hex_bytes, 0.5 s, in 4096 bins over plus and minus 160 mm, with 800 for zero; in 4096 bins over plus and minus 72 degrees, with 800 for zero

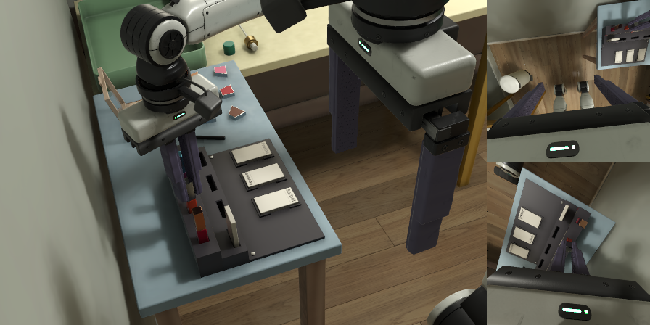R -137 599 600, 0 100 0, -80 0 -60, 13. L 91 380 371, 0 100 0, -34 0 94, 128. Base. Camera 691, -6 68 73, 100 9 0

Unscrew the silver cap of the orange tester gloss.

8037FE800802802170EFE800800800800800800000800800800
